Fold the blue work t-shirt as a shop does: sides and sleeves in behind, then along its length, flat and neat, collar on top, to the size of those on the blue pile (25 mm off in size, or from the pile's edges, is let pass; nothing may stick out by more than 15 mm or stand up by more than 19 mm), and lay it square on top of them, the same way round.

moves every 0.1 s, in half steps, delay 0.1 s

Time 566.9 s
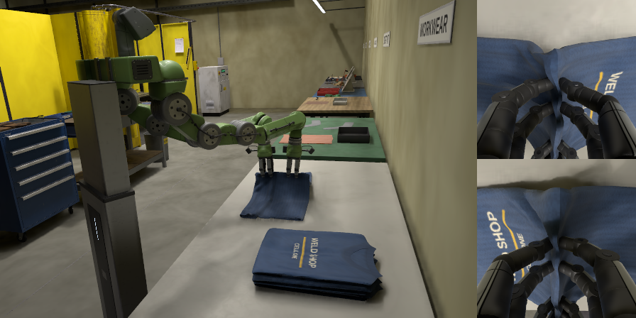C517 R557641647492600502477500403002t518491645i518509645m482509647r482491647e498578600 L527641654507600498523500597002t519508645i518490645m482492647r482510648e446587643

R496454499e503452503 L496456499e504452501
R496454499e503452503 L496452501e504452501
R496458499e503454503 L496456501e502454502
R496458499e503456503 L496458501e502454502
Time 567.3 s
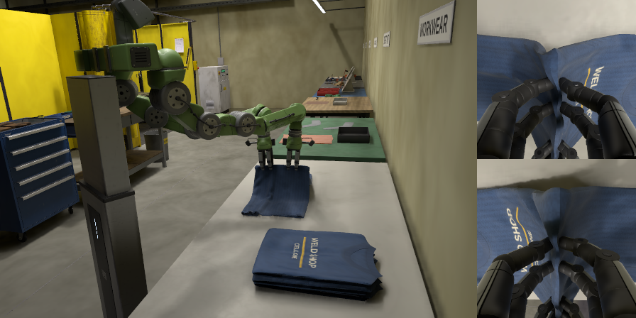C517 R557632647493600502477500403002t518491645i518509645m482509647r482491647e498569600 L527632653507600498523500597002t519508645i518490645m482492647r482510648e446578643

R496456499e503456503 L496458499e502454502
R496452499e503454503 L496454499e504454501
R496456499e503454503 L496458499e502454502
R496458499e503454503 L496456501e502454502
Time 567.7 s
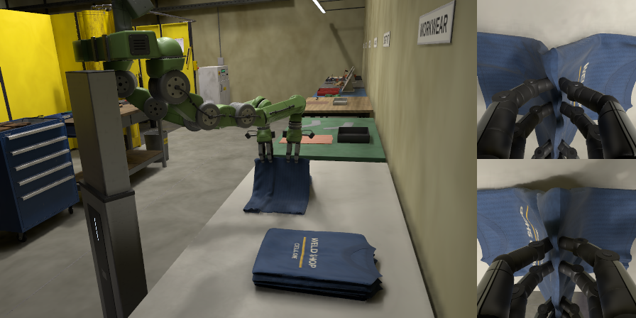C517 R557623647492600502477500403002t518491645i518509645m482509647r482491647e498560600 L527623653507600498523500597002t519508645i518490645m482492647r482510648e446570643

R496458499e503454503 L494456501e502454502
R496456499e502454502 L496456501e502454502
R496460499e502456502 L496464499e502454502
R494470499e503462503 L496472499e502458502
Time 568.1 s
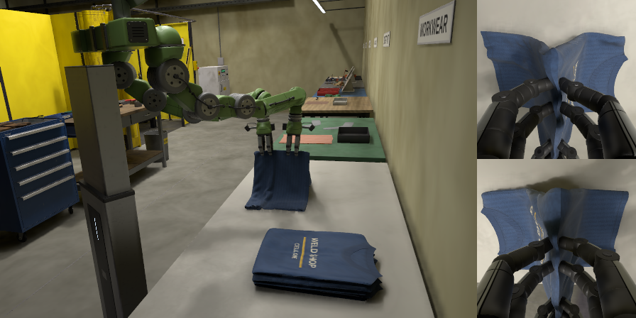C517 R557614647493600502477500403002t518491645i518509645m482509647r482491647e498551600 L527615654508600498523500597002t519508645i518490645m482492647r482510648e446561643

R496482499e503474503 L496482501e500470502
L494492501e502488502
hold
hold
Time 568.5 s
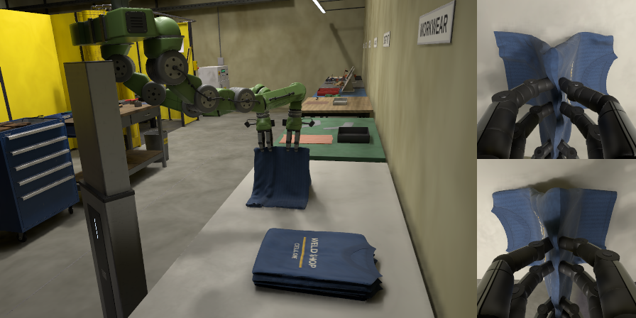C517 R557611647492600502477500403002t518491645i518509645m482509647r482491647e498546600 L527611654508600498523500597002t519508645i518490645m482492647r482510648e446555643

hold
hold
R494494499500498500500 L496494499
R494492499502498500500 L496490499502500500500
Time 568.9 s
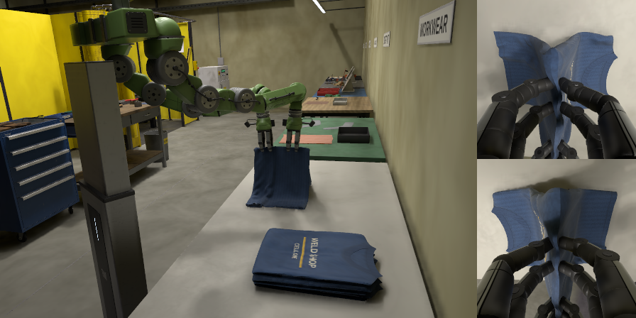C517 R557611647492600502477500403002t518491645i518509645m482509647r482491647e498547600 L527611654507600498523500597002t519508645i518490645m482492647r482510648e446556643

R494488499 L496486501
R495486497502500500500 L496484501502500500500
R496480499502500500500 L496480501502500500500
R496476499504500499500 L494476499504502499500
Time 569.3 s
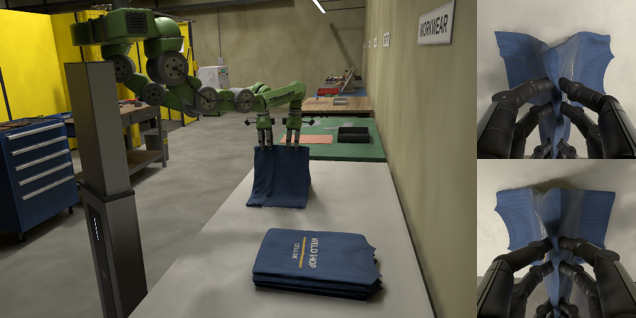C517 R557609647492600503478501403002t518491645i518509645m482509647r482491647e498547600 L528609654508600499523499597002t519508645i518490645m482492647r482510648e446555643

R496470499503502497500 L494472501503502497500
R494468499504502499500 L494468501504502499500
R494464499506502499500 L495464503506502499500i500530482
R494462499506502499500 L495462505506502499500
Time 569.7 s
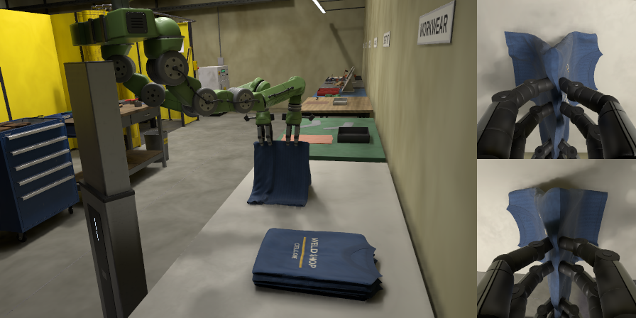C517 R556603647493600506477504403002t518491645i518509645m482509647r482491648e497546599 L527603654509600502524496597002t519508645i518490645m482492647r482510648e446555642

R494460501506504499500 L495460505508502498500
R494458501508504498500 L493458508508504498500
R492456502508504498500 L493456508508504498500
R493454504508504498500 L494454510508504498500
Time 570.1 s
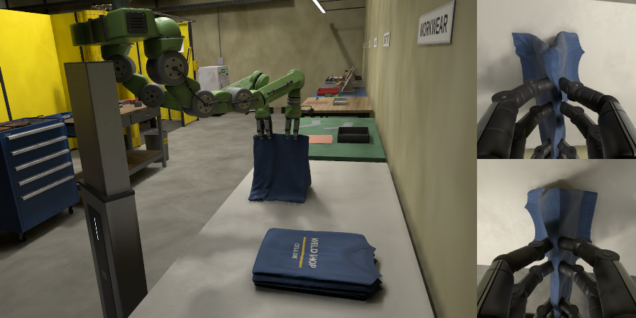C517 R556595647495599512474510404002t518491645i518509645m482509647r482490648e496546597 L527595655510599507526490596002t519508645i518490645m482492647r482510648e446553641

R493454504508506498500 L494454510508506498500
R493454504510506498500 L492456510510506498500
R491454506509506496500 L492456512512508497500
R491454506509508496500 L493454516511508495500
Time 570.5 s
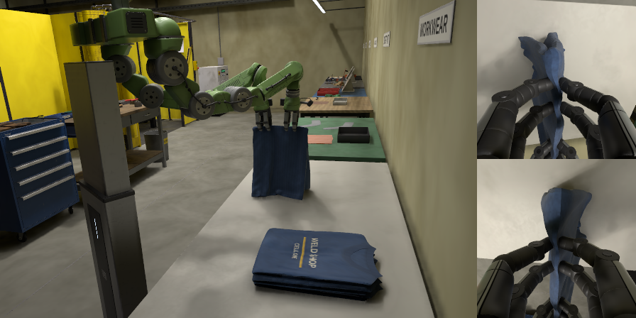C517 R555586649497598518471517406002t518491645i518509645m482509647r482490648e495545596 L527586658512598513530484594001t519508645i518490645m482492647r482510648e446551641

R488456509510510498500 L492452520509510496500
R488456509512510497500 L491456523510510498500
R486456511511512495500 L491458523512512497500
R486460511509514496500 L491458523511512495500
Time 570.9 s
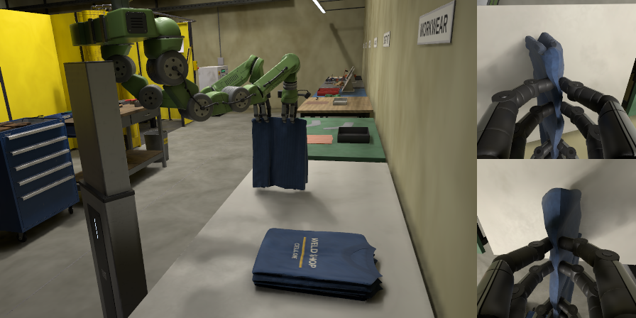C517 R554577651501597526465524410002t518491645i518509645m482508647r482490648e493545594 L526577662516597519536476590001t519508645i518490645m482493647r482510648e446548641

R484460512509514496500 L489460523511512495500
R484464510511512495500 L489464525509512496500
R483466508511512495500 L489468525509514494500
R483470508509514496500 L489470523509514494500
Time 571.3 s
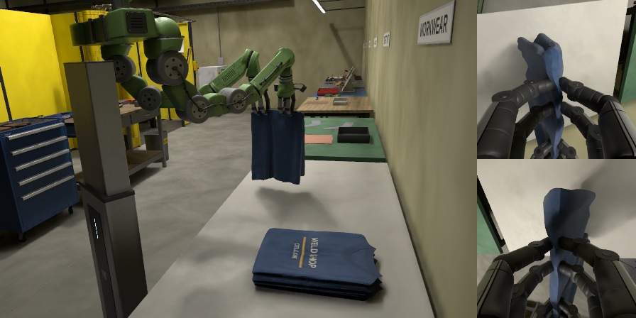C517 R552569653507594532457532416002t518491645i518509645m482508647r482490648e491546594 L525569667521594525543468584001t519508645i518490645m482493647r482510648e444547642

R481472508509514494500 L488472521509514496500
R481474508507514494500 L488474521509514496500
R481476506507514494500 L486476521509514494500
R479478507507516496500 L486476521509514494500
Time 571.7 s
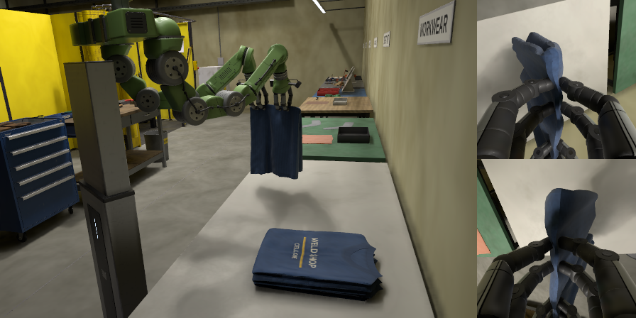C517 R549564655515592537450539422002t518491645i518509645m482508647r482490648e488548594 L524564672528592528550461577001t519508645i518490645m482493647r482510648e442548643

R479480507507514496500 L488480519507514496500
R481480506507514496500 L489482517505514497500
R480486504505512495500 L489486517505514495500
R482486504505512495500 L489486515505512495500
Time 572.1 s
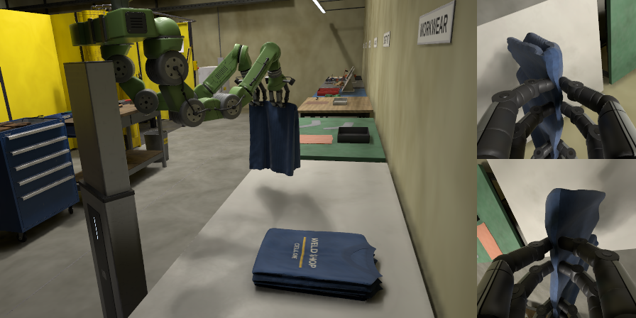C517 R546560657521589540444544430002t518491645i518509645m482508647r482490648e485551594 L522560676533590529557456570001t519508645i518490645m482493647r482510648e440549645

R483488506503510497500 L490490512503510497500
R485490505503508497500 L492490510503508497500
R488494503502508498500 L492492510503506497500
R490494500502506498500 L493494508502506498500
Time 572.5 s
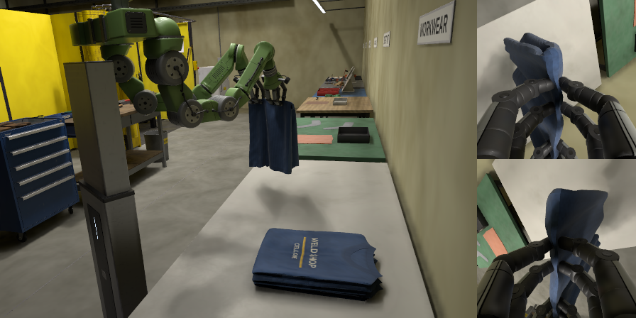C517 R543558658526588540440548435002t518491645i518509645m482508647r482490648e482553594 L521558679538588530560452564001t519508645i518490644m482493647r482510648e438551647

R492494500502504500500 L495494505
R494496501502502500500 L495496503502502500500
L496496499502502500500
hold
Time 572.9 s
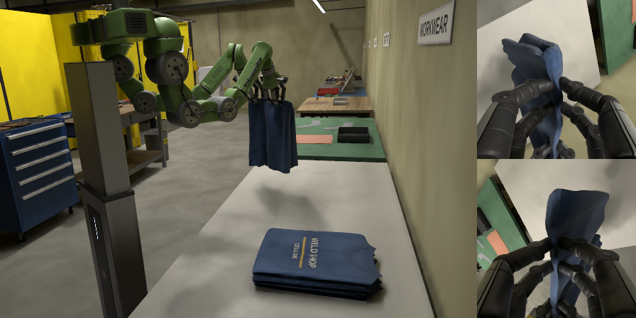C517 R542557658528587540439549437002t518491645i518509645m482508647r482490648e481554594 L520557680539587529561451562001t519508645i518490644m482493647r482510648e437551647

hold
hold
hold
L496498501
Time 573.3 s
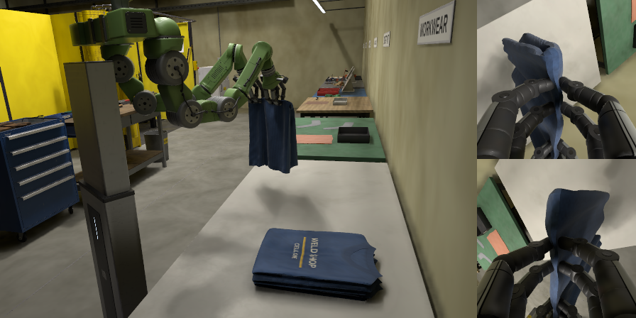C517 R542557658528587541439549437002t518491645i518509645m482508647r482490648e481554594 L521557680539587529562451562001t519508645i518490644m482493647r482510648e437551647

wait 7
B500500498
B499498491
B498495481
B496492471
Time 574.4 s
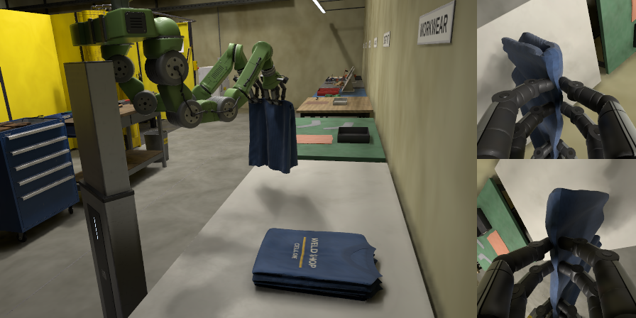C517 R543557657528587540439549438002t518491645i518509645m482508647r482490648e481554593 L521557679540587529562451561001t520508645i518490644m482493647r482510648e438551647

B495490461
B494488452
B493486444
B491484437
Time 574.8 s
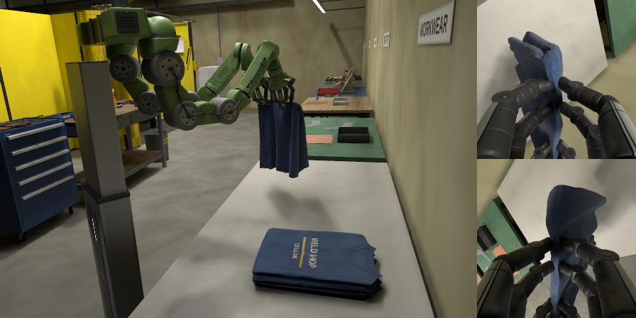C517 R551557636533587537432549445002t518491645i518509645m482508647r482490648e483554579 L532557660543587524568451554001t520508645i518490645m482493647r482510648e446551637

B490483431
B490482426
R493496497 B490481422
B489480419
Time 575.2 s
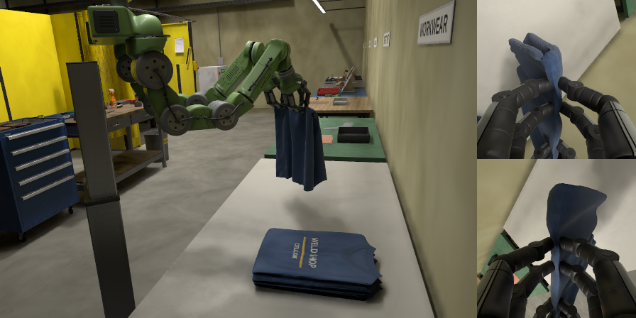C517 R560557595539587530423549459002t518491645i518509645m482508647r482491648e481554553 L546557622546587516578451540001t520507645i518490645m482493647r482510648e457551617

B488479417
B488479417
B489480418
B489480420
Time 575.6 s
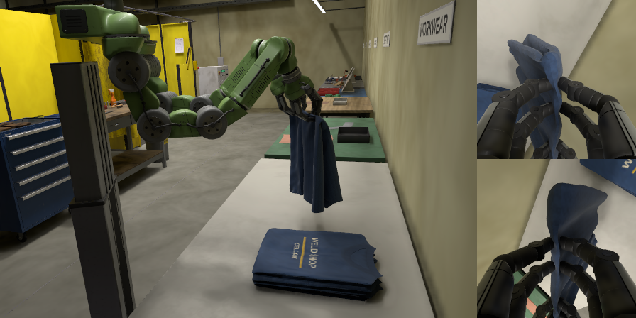C517 R559557544545587520415549479002t517491645i518509645m482508647r482491647e473554523 L553557574549587504585451520001t520507645i518490645m482493647r482510648e465551591

B490481424
B490482430
B491484436
B492486442
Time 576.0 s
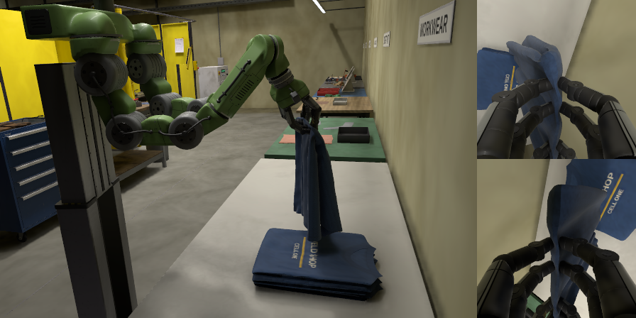C517 R548557498548587509413549499002t517491645i518509645m482508647r482491647e459554497 L548557529549587493587451500001t520507645i518490645m482493647r482510648e466551565

B494488450
B495490459
B496492468
L499498504498500500500 B497494478
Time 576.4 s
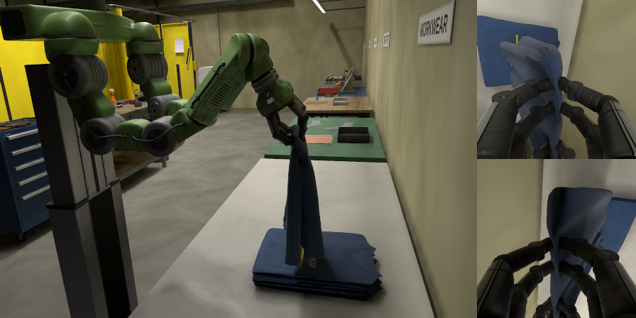C517 R534557470549587502414549512002t517491645i518509645m482508647r482491647e447554482 L539557500547587486586451487001t520507645i518490645m482493647r482510648e464551548

B499497488
hold
hold
hold
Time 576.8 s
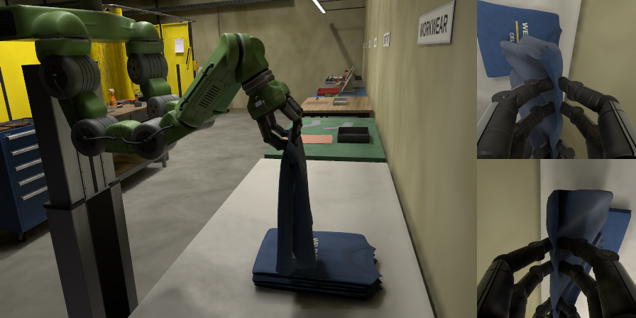C517 R530557462549587500414549516002t517491645i518509645m482508647r482491647e443554478 L536557492546587483586451484001t520507645i518490645m482493647r482510648e463551543

hold
hold
hold
L496498501
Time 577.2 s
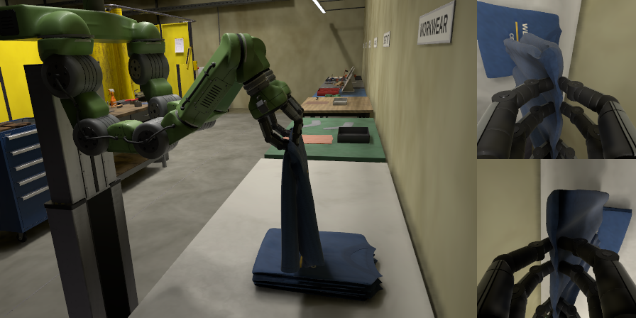C517 R530557463549587499414549515002t517491645i518509645m482508647r482491647e443554478 L536557493546587483586451484001t520507645i518490645m482493647r482510648e463551544

hold
hold
hold
hold
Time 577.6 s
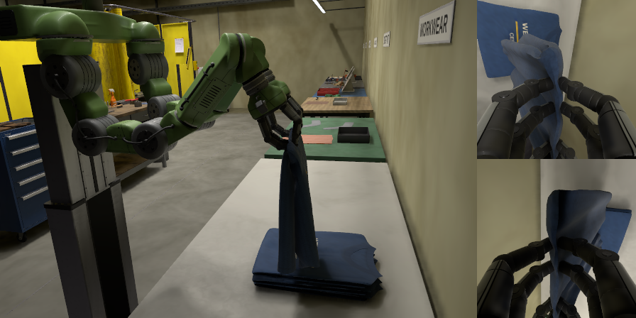C517 R530557462549587499414549516002t517491645i518509645m482508647r482491647e443554478 L536557492546587483586451484001t520507645i518490645m482493647r482510648e463551544

hold
hold
hold
hold
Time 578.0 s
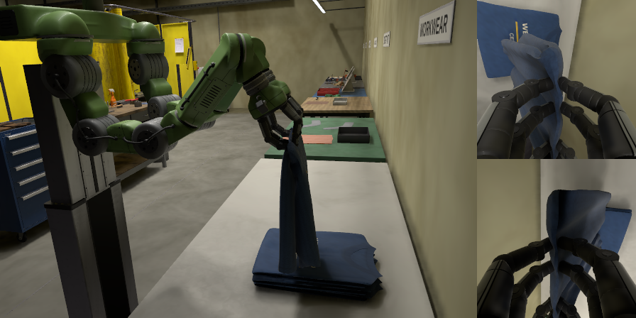C517 R530557462549587499414549516002t517491645i518509645m482508647r482491647e443554478 L536557492546587483586451484001t520507645i518490645m482493647r482510648e463551544

hold
hold
hold
hold
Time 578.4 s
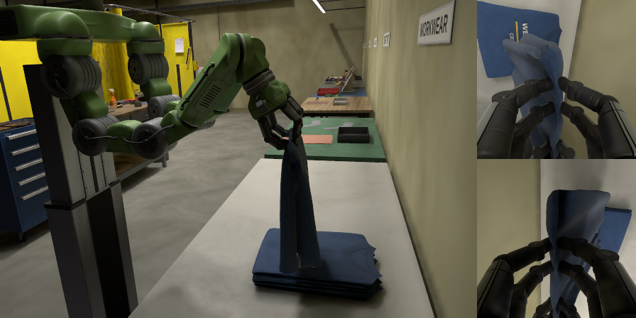C517 R530557462549587499414549516002t517491645i518509645m482508647r482491647e443554478 L536557492546587483586451484001t520507645i518490645m482493647r482510648e463551544

hold
hold
hold
R498498502500502500500 L499498504500502500500
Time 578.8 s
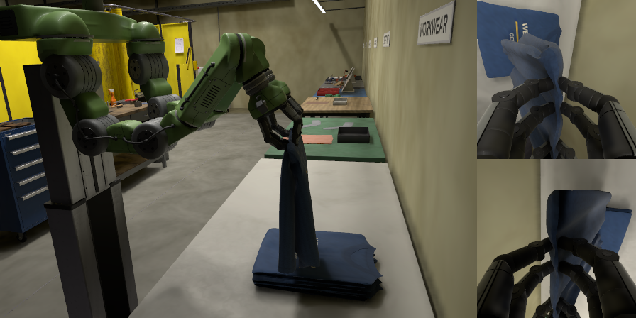C517 R530557462549587499414549516002t517491645i518509645m482508647r482491647e443554478 L536557492546587483586451484001t520507645i518490645m482493647r482510648e463551544

R501498504500504498500 L501498504500502498500
R505498503500504498500 L505498505499502496500
R507498505499502496500 L507498505
R510498506499502494500 L511498506499502496500
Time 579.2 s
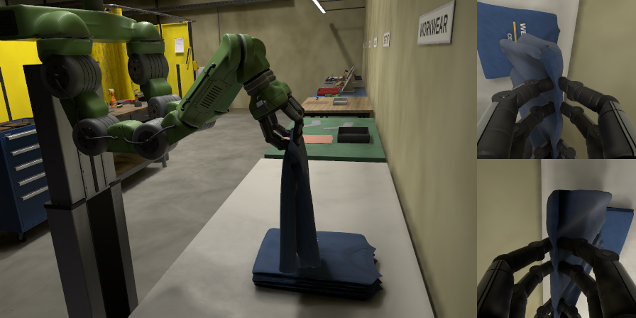C517 R531557462550587498415549517002t517491645i518509645m482508647r482491647e443554478 L537557493547586482585450483001t520507645i518490645m482493647r482510648e463552544

R513498505499502494500 L514498507499500494500
R518498506499500494500 L516498507498500492500
R520496506498500492500 L520498508498500492500
R522498507498502490500 L524498509498502490500
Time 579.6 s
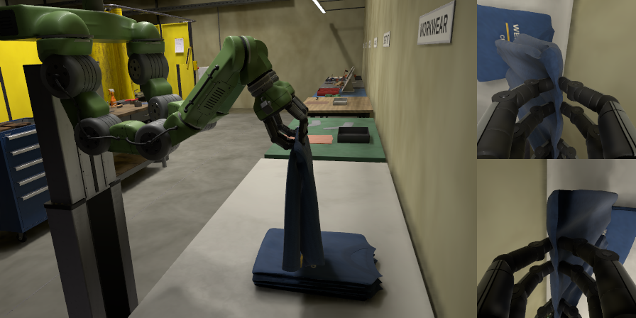C517 R535557463553584497417553517002t517491645i518509645m482508647r482491647e445555479 L541557493551584482583447483001t520507645i518490645m482493647r482510648e464553544

R526498509497502488500 L528498508498502490500
R529498510497500488500i500469481 L530498508497500488500
R530498508497500488500 L533498509497500488500
R534498507497502488500 L535498509497502488500
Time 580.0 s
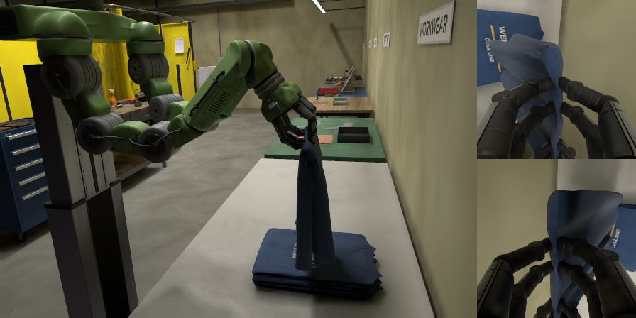C517 R542557464559580496421559516002t517491645i518509645m482508647r482491647e446557480 L548557494556580480579441484001t520507645i518490645m482493647r482510648e465554545

R536498506497502486500 L537498508497502486500
R537498508497502486500 L539500508497502486500
R539498508497502486500 L541498507497502486500
R541498507499502486500 L543498507497500486500
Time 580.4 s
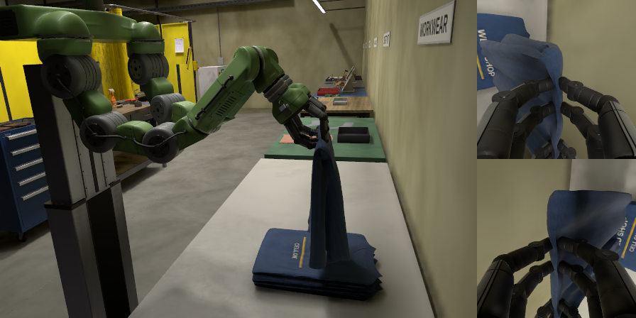C517 R550557465566575493427566516002t517491645i518509645m482508647r482491647e448558481 L557557496563575478573434484001t520507645i518490644m482493647r482510648e467556547

R543498507499500486500 L544498507497500486500
R544500505497500486500 L544498507497502486500
R544498505497502486500 L546500506497502486500
R544498505497502486500 L546500504495502487500
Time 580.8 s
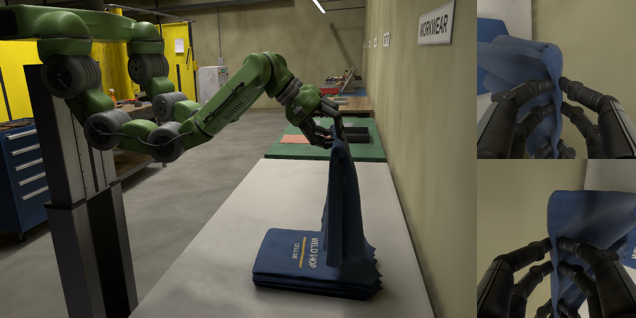C517 R560558466572568492433573515002t517491645i518509645m482508647r482491648e451558482 L567557496569568476567427484001t520507645i518491644m482493647r482510648e470556548

R544500505497502486500 L546500504495502487500
R544500505497502486500 L546500504497500486500
R544502505497502486500 L544502505497500488500
R544502503497500486500 L544502503497502488500
